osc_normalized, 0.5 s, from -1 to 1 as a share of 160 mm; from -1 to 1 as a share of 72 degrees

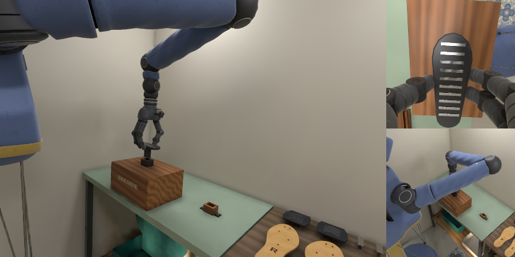R 590 -107 233, -1 0 -100, -99 10 1, 44, tips 0 -33 176, 15 34 178, -15 32 178. Base. Camera -38 -796 421, 81 57 -11, 58 -81 7

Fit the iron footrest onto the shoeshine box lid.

[0.001, -0.003, -0.073, -0.008, -0.001, 0.000, 0.62, 0.000, 0.000, 0.000, 0.000, 0.000, 0.000, 0.000, 0.000, 0.000, 0.000, 0.001, 0.001]
